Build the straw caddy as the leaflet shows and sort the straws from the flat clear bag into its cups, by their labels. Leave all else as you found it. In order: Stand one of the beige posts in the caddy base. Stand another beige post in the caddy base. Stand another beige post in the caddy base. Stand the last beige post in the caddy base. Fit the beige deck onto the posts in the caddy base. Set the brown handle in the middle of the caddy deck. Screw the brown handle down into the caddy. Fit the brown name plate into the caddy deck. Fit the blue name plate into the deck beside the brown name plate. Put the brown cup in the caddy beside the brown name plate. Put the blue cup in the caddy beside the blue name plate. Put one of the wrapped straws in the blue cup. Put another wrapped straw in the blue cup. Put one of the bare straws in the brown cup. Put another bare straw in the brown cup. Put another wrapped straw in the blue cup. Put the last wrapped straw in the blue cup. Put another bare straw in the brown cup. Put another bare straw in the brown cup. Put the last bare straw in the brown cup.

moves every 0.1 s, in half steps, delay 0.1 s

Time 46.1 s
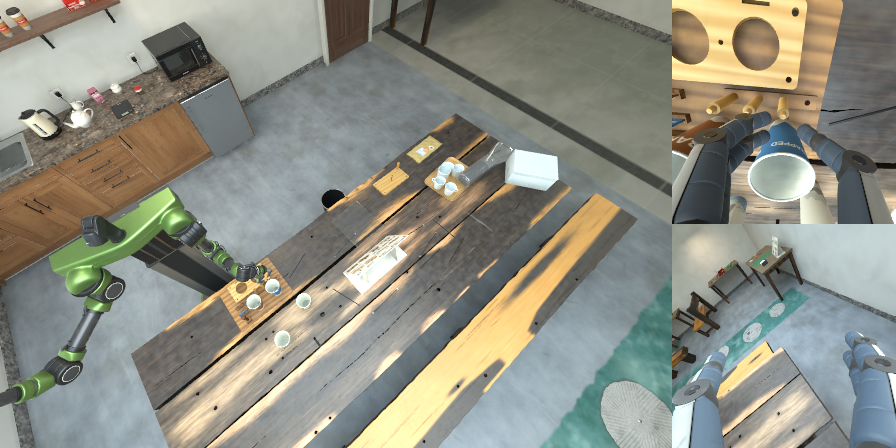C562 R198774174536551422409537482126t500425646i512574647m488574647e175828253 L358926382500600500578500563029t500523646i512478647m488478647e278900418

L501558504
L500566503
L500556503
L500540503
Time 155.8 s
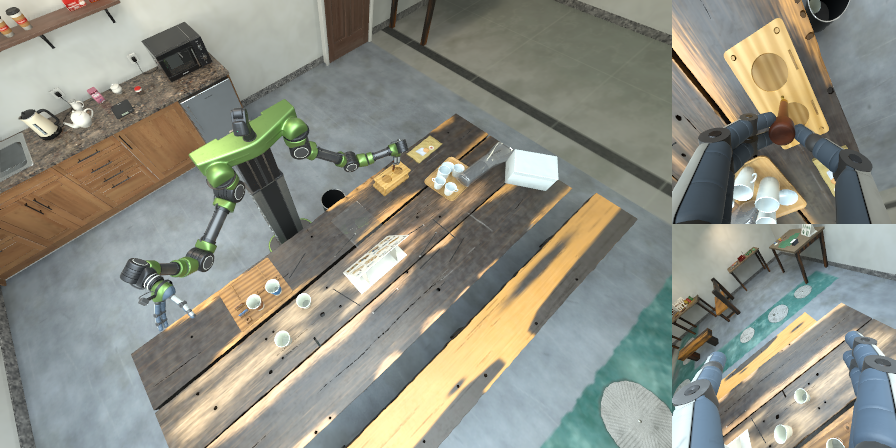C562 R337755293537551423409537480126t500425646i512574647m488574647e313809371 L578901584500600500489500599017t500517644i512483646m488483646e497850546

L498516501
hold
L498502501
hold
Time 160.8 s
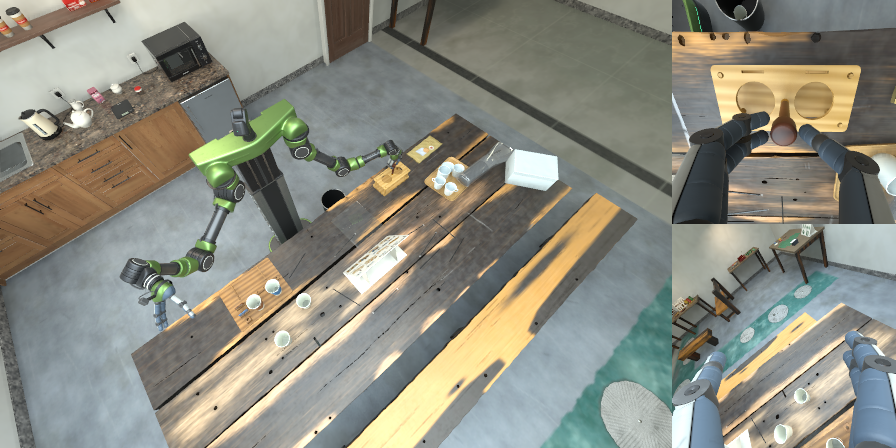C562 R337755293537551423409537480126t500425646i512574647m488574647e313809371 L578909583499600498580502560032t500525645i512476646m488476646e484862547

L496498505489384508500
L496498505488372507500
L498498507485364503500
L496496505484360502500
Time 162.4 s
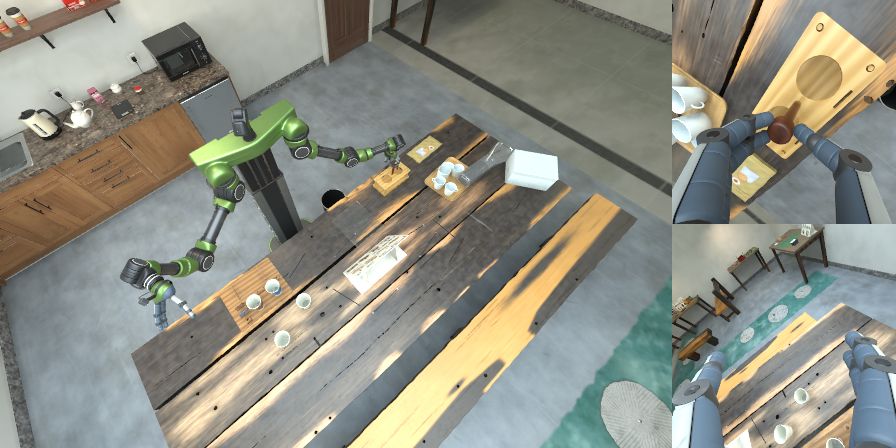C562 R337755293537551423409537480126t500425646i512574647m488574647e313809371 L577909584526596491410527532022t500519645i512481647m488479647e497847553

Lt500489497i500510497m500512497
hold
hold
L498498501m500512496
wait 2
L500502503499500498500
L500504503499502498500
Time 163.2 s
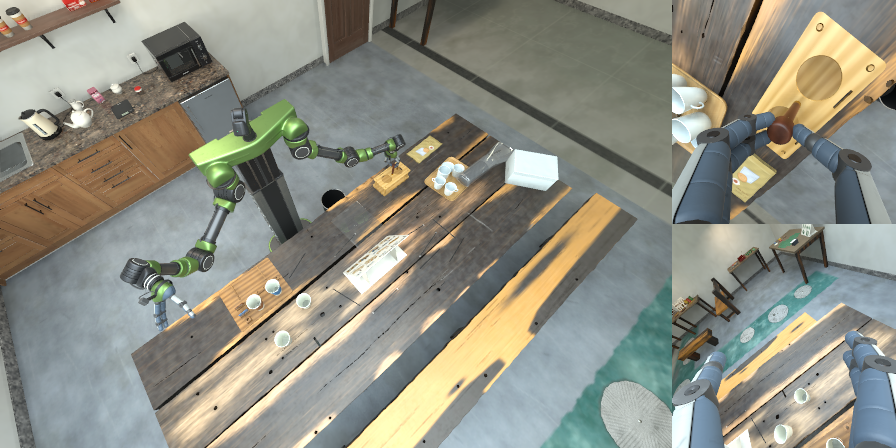C562 R337755293537551423409537480126t500425646i512574647m488574647e313809371 L577909584526596491409527533019t500517644i512482646m488480646e497847553

L501506504499516498500
L501506504499536498500t500488495i500511496m500514495
L504506505500568500500t500486494i500513495m500515494
L505504506500596500500t500484493i500515494m500517494
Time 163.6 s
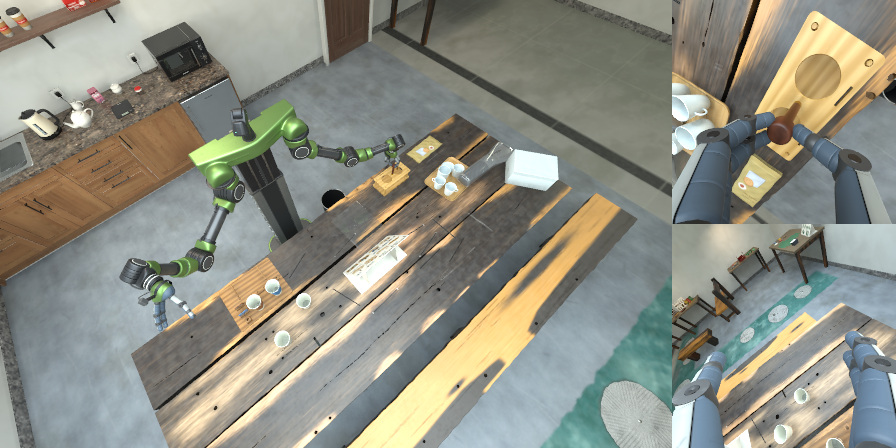C562 R337755292537551423409537480126t500425646i512574647m488574647e313809371 L577909584526596489412528539019t500517644i512482646m488480646e497847554

L506504505500624500500
L506504505500642500500m500516494
L508504504502652499500
L508504501502656499500
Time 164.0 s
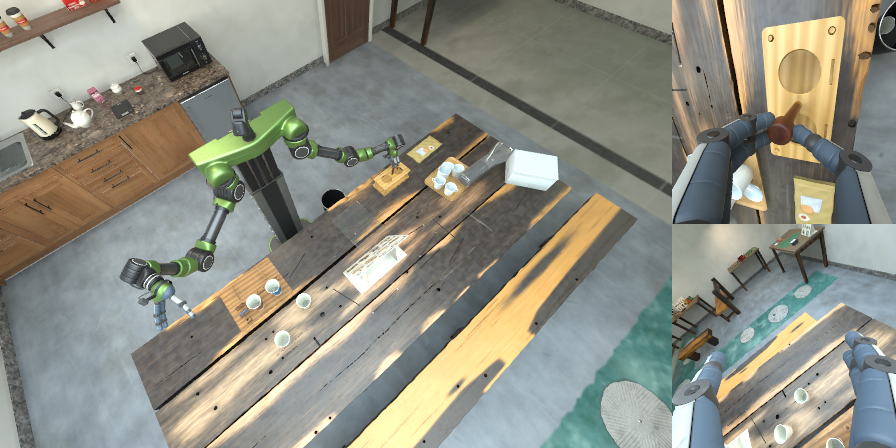C562 R337755293537551423409537480126t500425646i512574647m488574647e313809371 L577909584512596474458528586018t500517644i512482646m488481646e497847554

L507504500500658497500
L508506497500656497500
L506506498500640497500
L503504498502616499500t500488496i500511497m500512496
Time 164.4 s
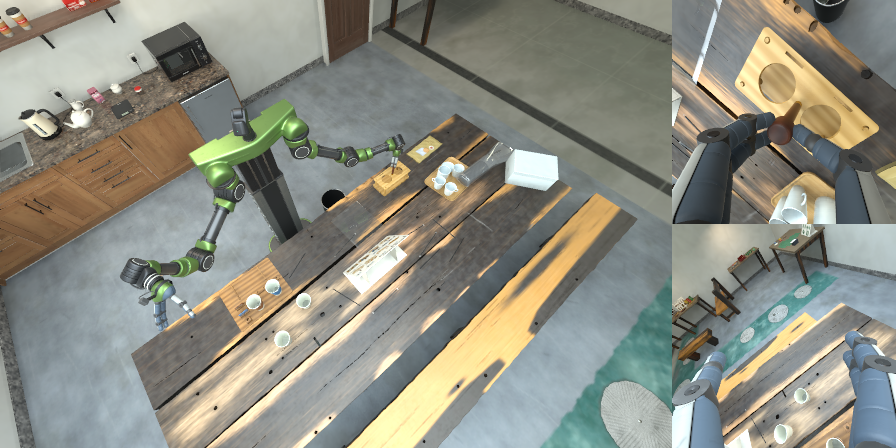C562 R337755293537551423409537480126t500425646i512574647m488574647e313809371 L578909584489596474538528588018t500517644i512482646m488481646e497847553

L502504499502576499500t500496499i500504499m500504499
Lt500501500i500499500m500499500
L499506498499516498500t500502500i500498500m500498500
Lt500503500i500498500m500498500
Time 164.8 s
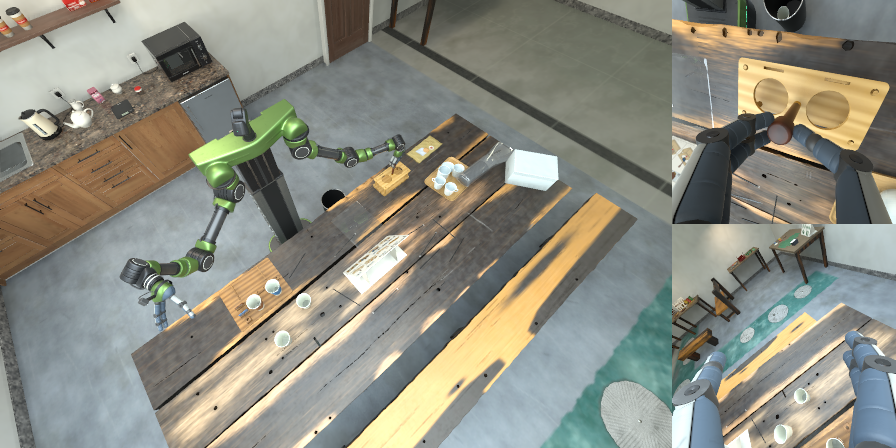C562 R337755293537551423409537480126t500425646i512574647m488574647e313809371 L579909584480596482570527566021t500518644i512481646m488479646e497848553

hold
L498500501
hold
hold
hold
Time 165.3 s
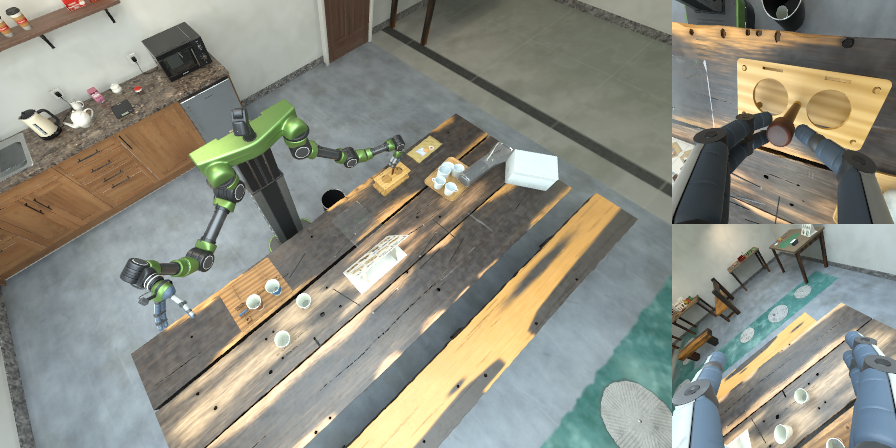C562 R337755293537551423409537480126t500425646i512574647m488574647e313809371 L579910584480596481571527565025t500521644i512479646m488478646e496848553

L497494502500484500500
L496490501501462502500
L494490502501430502500
L492494503498404501500
L492496503500378500500t500499500
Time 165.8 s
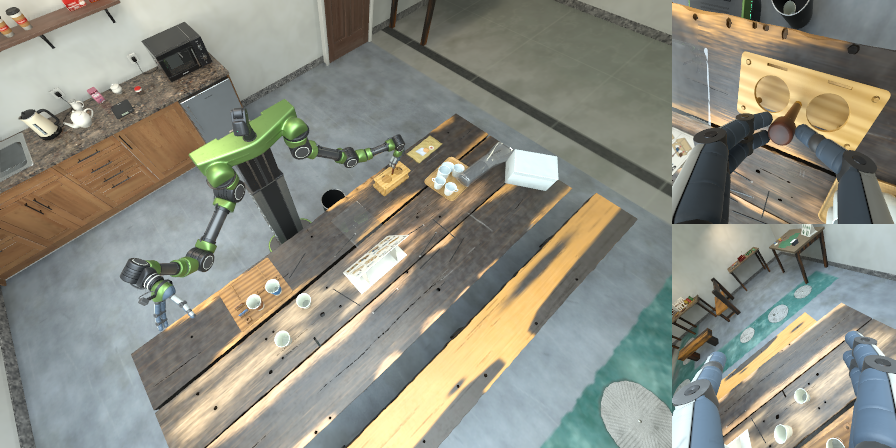C562 R337755293537551423409537480126t500425646i512574647m488574647e313809371 L578909584483596478559528576025t500521644i512479646m488478646e496848553

L491498504500360500500
L490498503501348502500
L490500500501344502500
L492498499501344502500
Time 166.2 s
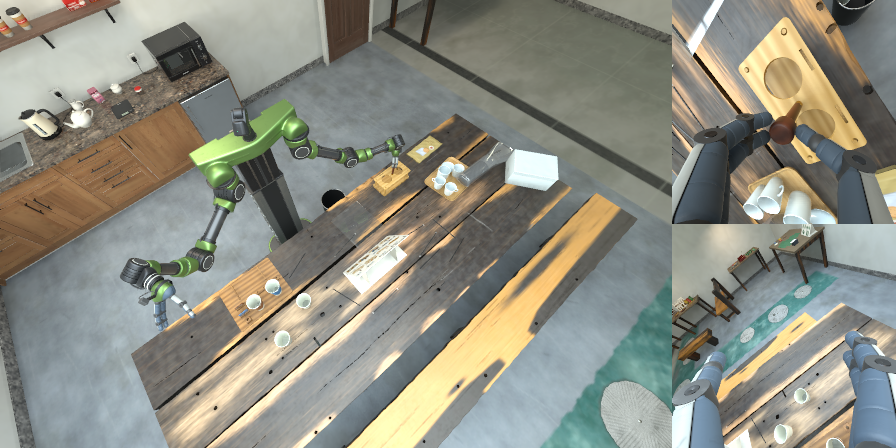C562 R337755293537551423409537480126t500425646i512574647m488574647e313809371 L578909584502596472495528596025t500521644i512479646m488478646e496848553

L493500498501348502500
L493498498501364502500t500499499
L493500498501388502500t500502501i500503500m500504500
L494498499498426501500t500503501i500504500m500510500
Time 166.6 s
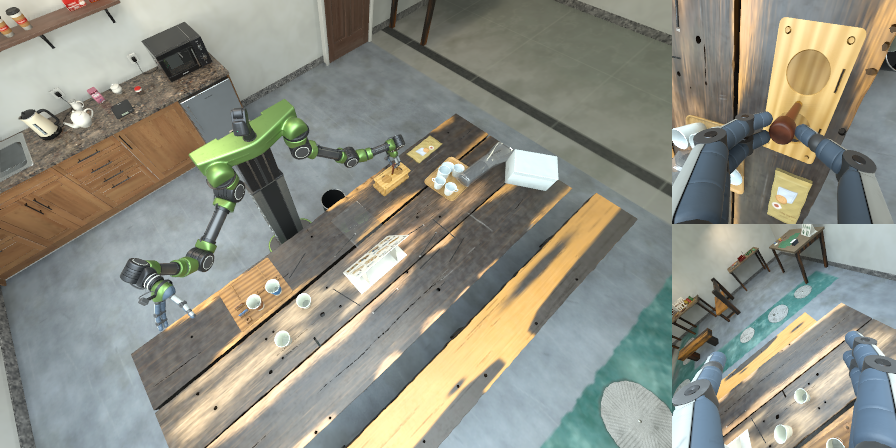C562 R337755293537551423409537480126t500425646i512574647m488574647e313809371 L577909583522596483425528560025t500520644i512479646m488478646e497847553

L496498501498460501500m500506500
Li500499501m500501500
Lt500495499i500502499m500504498
L498500504t500488496i500508497m500510496
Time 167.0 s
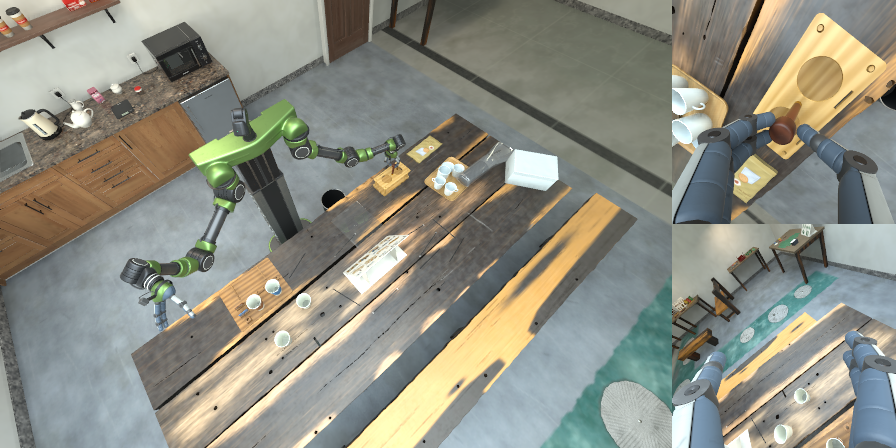C562 R337755293537551423409537480126t500425646i512574647m488574647e313809371 L577909583526596491409527532025t500523645i512482646m488480648e497847553

Lt500481493i500514495m500517494
Lt500483493i500514495m500517494
Lt500483493i500514495m500518493
hold
hold
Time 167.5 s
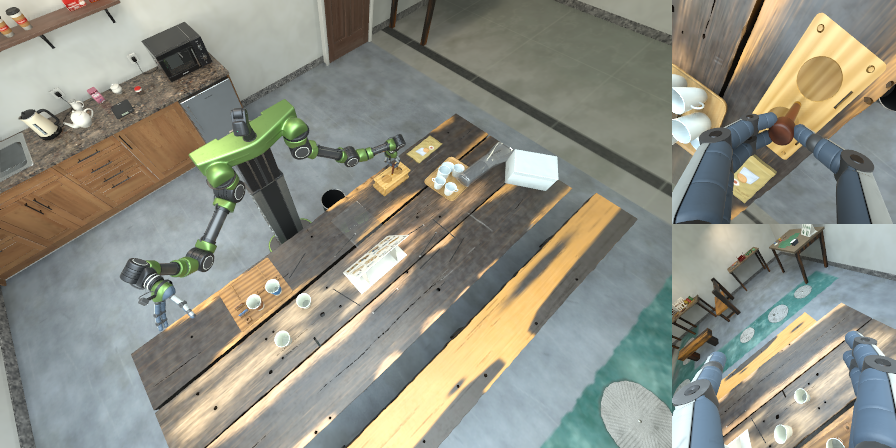C562 R337755293537551423409537480126t500425646i512574647m488574647e313809371 L577909583526596490409527532018t500518643i512484645m488482647e498847553

L498502504
L498506504500504497500
L499506506500518497500
L499506506502538499500
L501506509500568500500
L501506509500596500500
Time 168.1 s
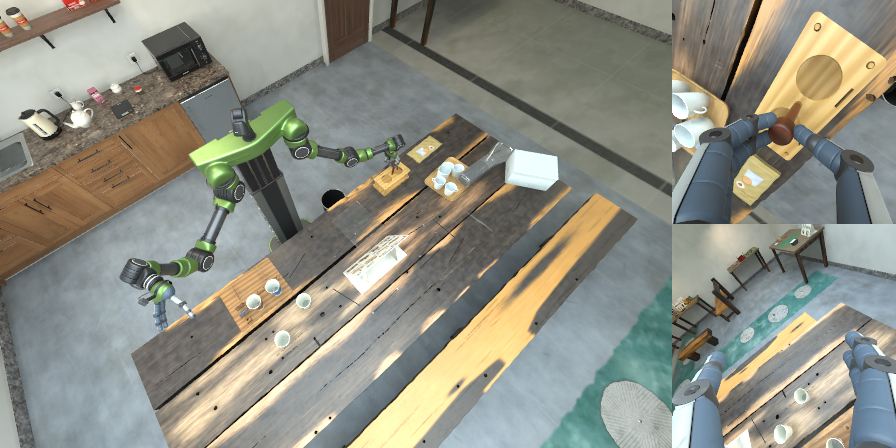C562 R337755292537551423409537480126t500425646i512574647m488574647e313809371 L577909583526596489412528539018t500517643i512484646m488482647e497847553

L504504509500624500500
L506504508502642499500
L508506507502652499500
L508506507502650499500
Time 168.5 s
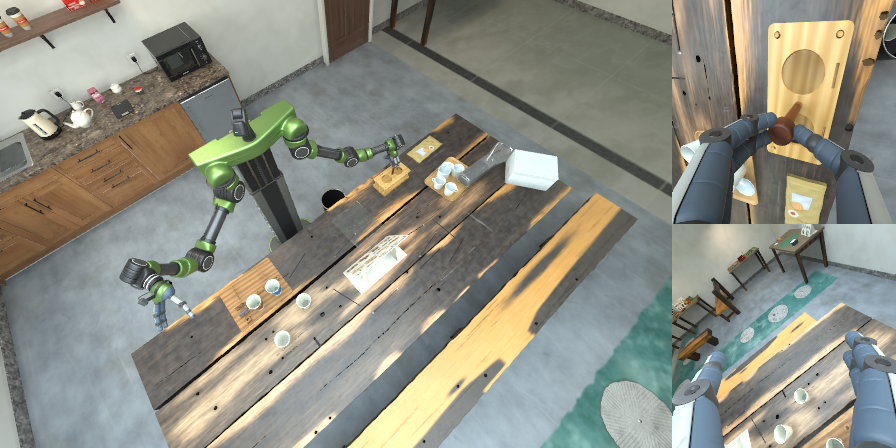C562 R337755292537551423409537480126t500425646i512574647m488574647e313809371 L577909584515596476450529582018t500517643i512484646m488482647e497847553

L506506505502626499500
L505506504502594499500
L504504502502570499500
L503504500502558499500
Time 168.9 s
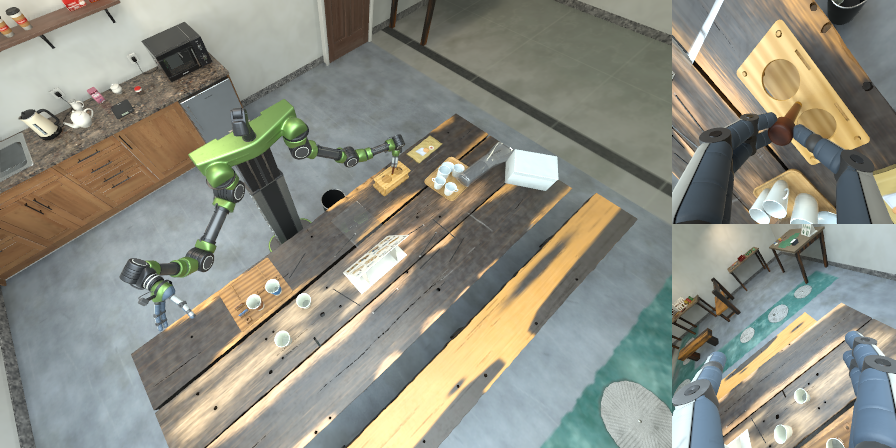C562 R337755292537551423409537480126t500425646i512574647m488574647e313809371 L578909584495596472517528595018t500517643i512484646m488481647e497847553

L503506500502554499500
L503506500502556499500
L503506500500566500500
L503506498500574500500t500488496i500511496m500514495
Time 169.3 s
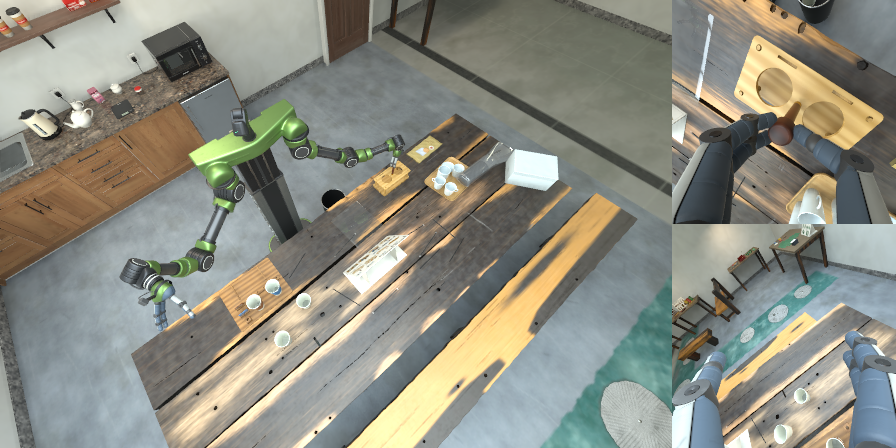C562 R337755293537551423409537480126t500425646i512574647m488574647e313809371 L578909584487596476545527585017t500517643i512484646m488481646e497848553

L502506499500560500500t500496499i500504499m500505499
L502506499t500501500i500499500m500499500
Lt500502500i500498500m500498500
Lt500503500i500498500m500498500
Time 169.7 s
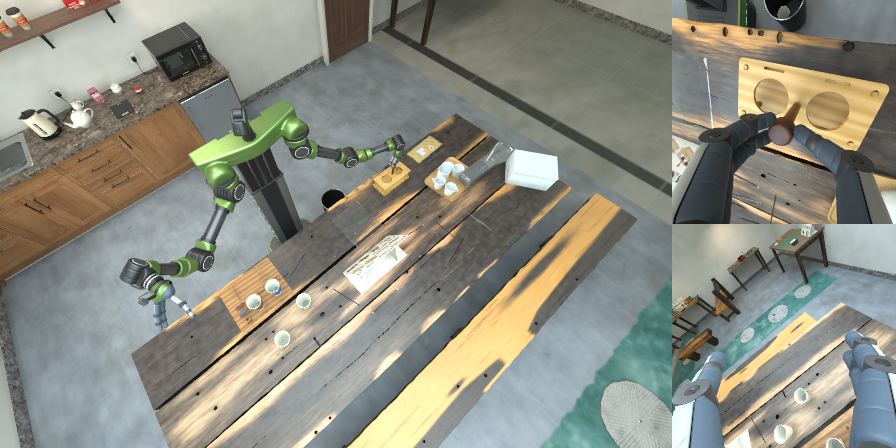C562 R337755293537551423409537480126t500425646i512574647m488574647e313809371 L578909584480596482570527566020t500518643i512483646m488480647e497848553

hold
Li500499500
L498498501
Lt500498500
hold
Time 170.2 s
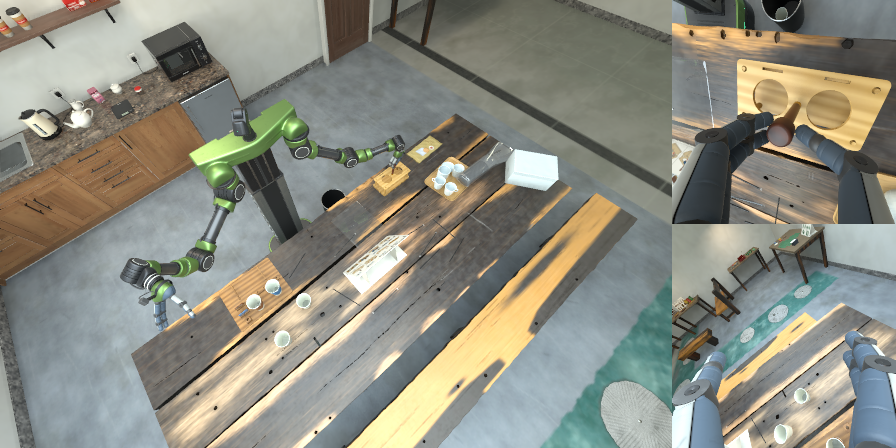C562 R337755293537551423409537480126t500425646i512574647m488574647e313809371 L579910584480596482571527565025t500521644i512480646m488478647e496848553

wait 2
L497494502497484500500
L497490502497462500500
L495490504498430501500t500499499
L492494503498402501500
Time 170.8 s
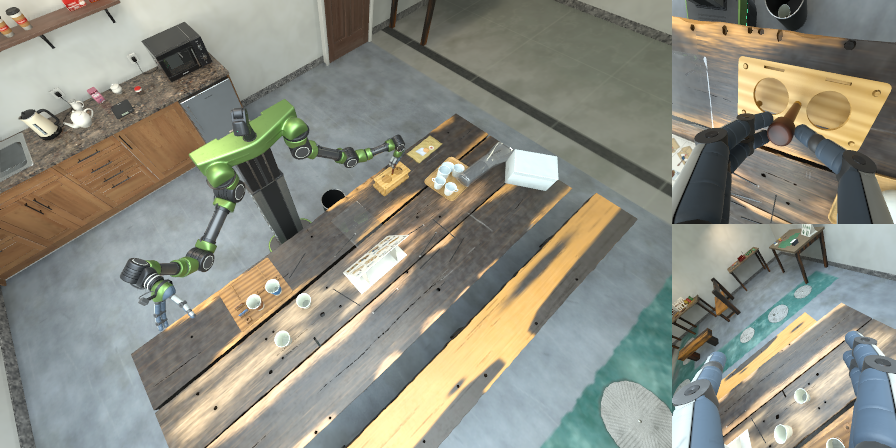C562 R337755293537551423409537480126t500425646i512574647m488574647e313809371 L579910584481596481569527567024t500520644i512480646m488478647e496848553

L490498503498378501500
L490500503500360500500
L490500503501350502500t500498500
L493500500501346502500
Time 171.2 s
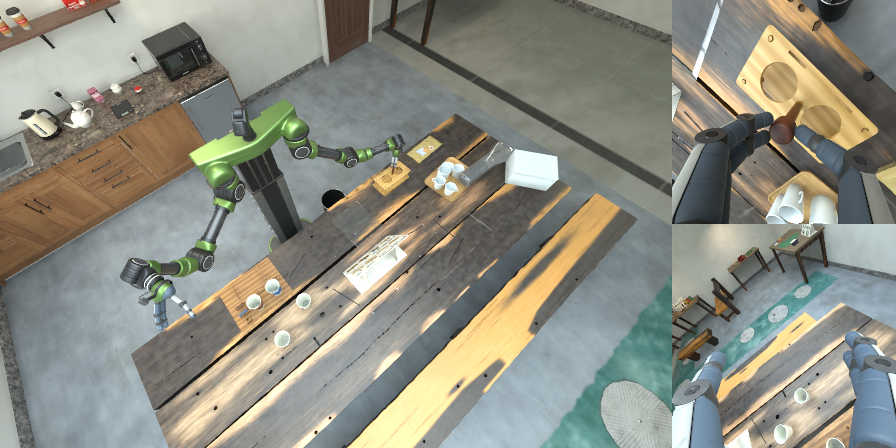C562 R337755293537551423409537480126t500425646i512574647m488574647e313809371 L578909584496596471515529594024t500520643i512480646m488478647e496848553

L492498499500344503500
L493498498500346503500
L493498498500362503500
L493498498500386503500t500504502i500503501m500505500
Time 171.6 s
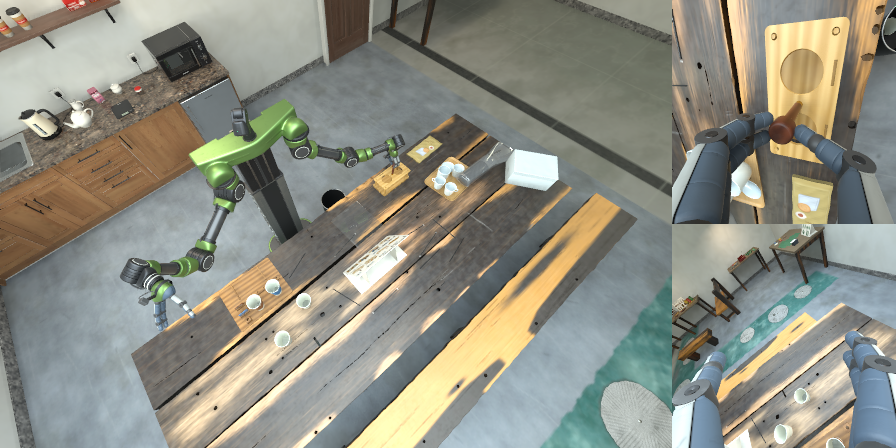C562 R337755293537551423409537480126t500425646i512574647m488574647e313809371 L577909584519596478438529573023t500520643i512480646m488478647e497848553

L494498499500426503500i500504501m500506500
Li500499501m500506500
Lt500497499i500503498m500504498
Lt500488496i500509496m500510496
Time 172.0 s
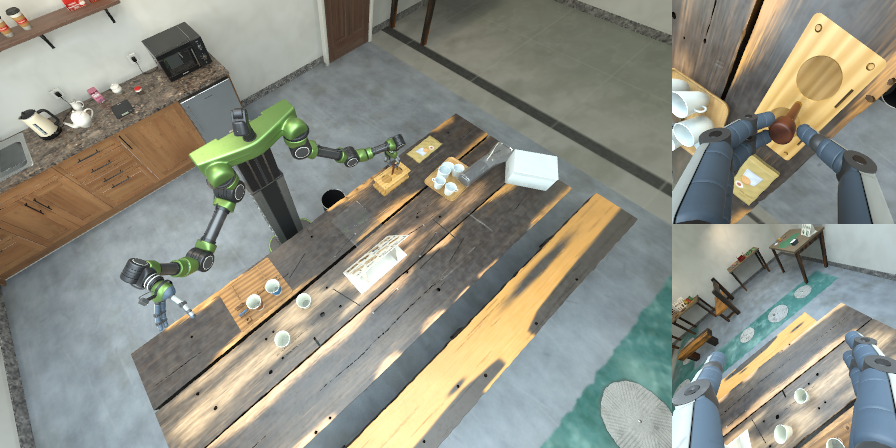C562 R337755293537551423409537480126t500425646i512574647m488574647e313809371 L577909583526596490410528534025t500523645i512482647m488481648e497847553

Lt500481492i500515494m500516493
Lt500482493i500514495m500516494
Lt500485494m500515494
L498498501t500490497i500510497m500512496
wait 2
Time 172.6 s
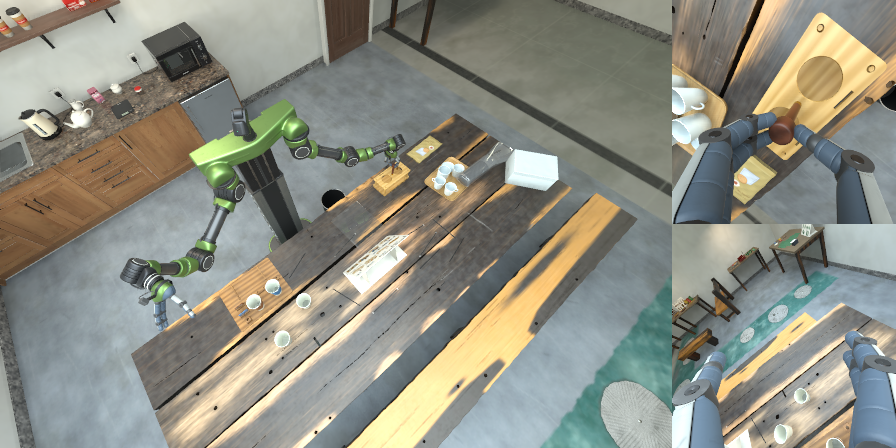C562 R337755293537551423409537480126t500425646i512574647m488574647e313809371 L577909583526596490410528532019t500518644i512483646m488482646e498847554

hold
L497502502502500499500
L497506502502502499500
L498506504502516499500
L498506504502536499500t500487496i500512496m500514495
